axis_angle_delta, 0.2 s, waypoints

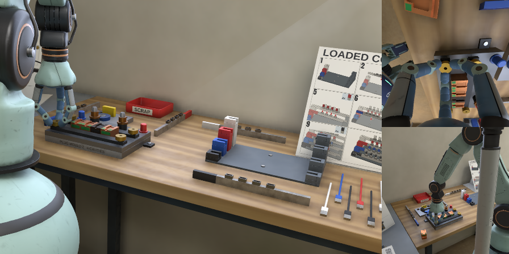R 326 160 52, 0 1 -100, 82 -57 0, 18, tips 0 -17 146, 15 9 145, -16 8 146. Base. Camera -483 -500 381, 89 34 -31, 37 -92 7

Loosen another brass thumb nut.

position: 0.0 0.0 0.0; rotation: 0.00 0.00 1.00 27.5; gripper: 0.4; thumb: 0.0 1.4 -0.7; index: -1.7 -1.2 -1.0; middle: 2.0 -0.8 -1.1
base: 0.0 0.0 0.0
